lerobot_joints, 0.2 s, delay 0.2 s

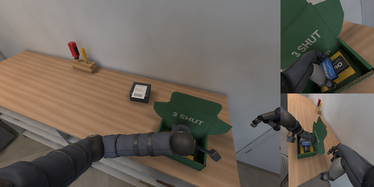R joints 32 107 -35 124 123 -48 -18, 384 -342 253, -10 14 -98, 82 58 0, 48, tips 15 4 124, 15 89 126, 6 44 74, -10 40 66, -21 39 60. L joints 39 2 -74 105 6 -95 63, 413 -121 48, 1 0 -100, -97 26 -1, 83, tips 15 3 125, 21 -95 126, 4 -95 125, -13 -96 122, -27 -92 108. Torso joints 754. Base. Camera 130 14 618, 70 13 -71, 18 -98 0
{"right_j1.pos": 32.4, "right_j2.pos": 107.3, "right_j3.pos": -34.8, "right_j4.pos": 123.5, "right_j5.pos": 122.5, "right_j6.pos": -47.7, "right_j7.pos": -18.3, "right_grip.pos": 50, "right_thumb_x.pos": 15.0, "right_thumb_y.pos": 4.0, "right_thumb_z.pos": 124.4, "right_index_x.pos": 15.4, "right_index_y.pos": 89.4, "right_index_z.pos": 125.6, "right_middle_x.pos": 6.2, "right_middle_y.pos": 43.8, "right_middle_z.pos": 73.9, "right_ring_x.pos": -9.9, "right_ring_y.pos": 40.4, "right_ring_z.pos": 66.1, "right_little_x.pos": -21.5, "right_little_y.pos": 38.7, "right_little_z.pos": 59.8, "left_j1.pos": 39.2, "left_j2.pos": 1.7, "left_j3.pos": -74.2, "left_j4.pos": 104.8, "left_j5.pos": 5.6, "left_j6.pos": -95.1, "left_j7.pos": 63.1, "left_grip.pos": 86, "left_thumb_x.pos": 14.8, "left_thumb_y.pos": 3.2, "left_thumb_z.pos": 124.9, "left_index_x.pos": 20.8, "left_index_y.pos": -94.8, "left_index_z.pos": 125.8, "left_middle_x.pos": 3.9, "left_middle_y.pos": -94.9, "left_middle_z.pos": 125.3, "left_ring_x.pos": -12.8, "left_ring_y.pos": -95.8, "left_ring_z.pos": 121.8, "left_little_x.pos": -27.5, "left_little_y.pos": -91.8, "left_little_z.pos": 108.3, "t1.pos": 753.7, "forward.pos": 0.0, "left.pos": 0.0, "turn_left.pos": 0.0}

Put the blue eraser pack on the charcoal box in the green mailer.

{"right_j1.pos": 32.4, "right_j2.pos": 107.3, "right_j3.pos": -34.8, "right_j4.pos": 123.5, "right_j5.pos": 122.5, "right_j6.pos": -47.8, "right_j7.pos": -18.3, "right_grip.pos": 49, "right_thumb_x.pos": 15.0, "right_thumb_y.pos": 4.1, "right_thumb_z.pos": 124.5, "right_index_x.pos": 15.4, "right_index_y.pos": 89.4, "right_index_z.pos": 125.6, "right_middle_x.pos": 6.1, "right_middle_y.pos": 43.8, "right_middle_z.pos": 74.0, "right_ring_x.pos": -10.0, "right_ring_y.pos": 40.4, "right_ring_z.pos": 65.5, "right_little_x.pos": -21.3, "right_little_y.pos": 38.6, "right_little_z.pos": 59.8, "left_j1.pos": 39.5, "left_j2.pos": 1.5, "left_j3.pos": -73.8, "left_j4.pos": 105.3, "left_j5.pos": 5.9, "left_j6.pos": -96.0, "left_j7.pos": 62.8, "left_grip.pos": 91, "left_thumb_x.pos": 14.8, "left_thumb_y.pos": 4.0, "left_thumb_z.pos": 123.8, "left_index_x.pos": 20.9, "left_index_y.pos": -97.8, "left_index_z.pos": 125.7, "left_middle_x.pos": 3.9, "left_middle_y.pos": -97.8, "left_middle_z.pos": 125.2, "left_ring_x.pos": -12.8, "left_ring_y.pos": -98.5, "left_ring_z.pos": 121.6, "left_little_x.pos": -27.9, "left_little_y.pos": -98.5, "left_little_z.pos": 105.9, "t1.pos": 753.7, "forward.pos": 0.0, "left.pos": 0.0, "turn_left.pos": 0.0}
